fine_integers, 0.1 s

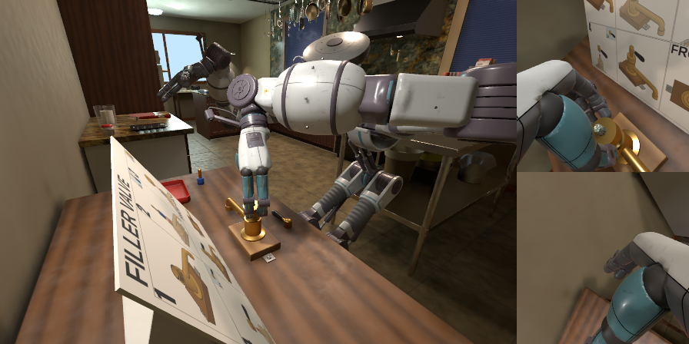R 752 -230 333, 62 69 -36, 54 -72 -44, 119, tips 21 -14 152, 30 130 154, 6 130 155. L 693 340 104, 0 1 -100, -26 -97 0, 37, tips 22 -29 153, 34 -87 155, 8 -86 154. Camera 886 757 375, -41 -82 -39, -89 45 -1
75176,-23023,33307,-21096,-3641,-11490,11900,2129,-1357,15191,2995,12958,15361,573,13025,15452,69294,33966,10390,-31094,4088,90,3697,2164,-2912,15304,3381,-8659,15464,840,-8640,15438

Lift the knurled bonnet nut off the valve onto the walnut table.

75158,-23021,33320,-21095,-3642,-11492,11900,2125,-1353,15192,2996,12954,15362,572,13023,15453,69305,33971,13368,-31068,4291,83,2185,2254,-3873,15117,3316,-8147,15352,841,-8303,15332
